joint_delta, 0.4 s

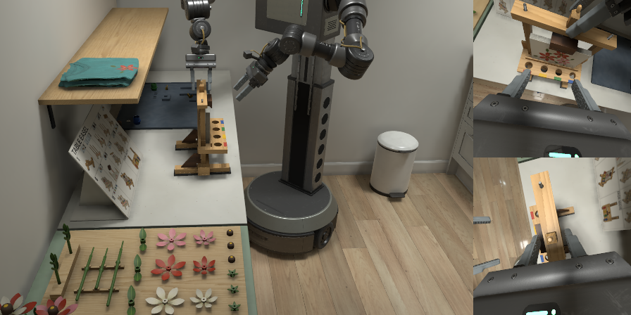R joints 89 3 -89 61 -66 -7 -80, 679 18 1093, 30 30 -91, 72 -69 1, 49. L joints 62 37 -57 107 -66 -27 -82, 595 128 1079, 46 -48 -74, -68 -73 5, 82. Torso joints 869. Base. Camera 1799 1170 1734, -65 -57 -51, -66 75 1

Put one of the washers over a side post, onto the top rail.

R527512532513474525528481 L501499500499500500500500 B500500500
